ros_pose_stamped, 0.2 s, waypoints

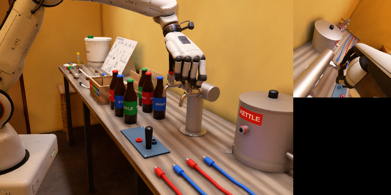R 658 175 213, 1 1 -100, 43 -90 0, 13, tips 24 41 154, 25 88 156, 9 64 89, -14 60 80, -31 59 72. Base. Camera 449 -704 467, 7 95 -31, 100 -6 1
pose: {position: {x: 0.6576, y: 0.1746, z: 0.2135}, orientation: {x: -0.975, y: -0.222, z: -0.007, w: 0.004}}
gripper: {position: 0.0133}
thumb: {thumb_x: 0.0245, thumb_y: 0.0410, thumb_z: 0.1542}
index: {index_x: 0.0249, index_y: 0.0876, index_z: 0.1563}
middle: {middle_x: 0.0092, middle_y: 0.0636, middle_z: 0.0886}
ring: {ring_x: -0.0145, ring_y: 0.0599, ring_z: 0.0796}
little: {little_x: -0.0314, little_y: 0.0594, little_z: 0.0720}
base: {forward: 0.0000, left: 0.0000, turn_left: 0.000}

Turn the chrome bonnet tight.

pose: {position: {x: 0.6558, y: 0.1781, z: 0.2118}, orientation: {x: -1.000, y: 0.010, z: 0.000, w: 0.001}}
gripper: {position: 0.0000}
thumb: {thumb_x: 0.0245, thumb_y: 0.0431, thumb_z: 0.1532}
index: {index_x: 0.0254, index_y: 0.0847, index_z: 0.1553}
middle: {middle_x: 0.0092, middle_y: 0.0639, middle_z: 0.0890}
ring: {ring_x: -0.0147, ring_y: 0.0606, ring_z: 0.0790}
little: {little_x: -0.0305, little_y: 0.0588, little_z: 0.0722}
base: {forward: -0.0006, left: 0.0000, turn_left: 0.000}
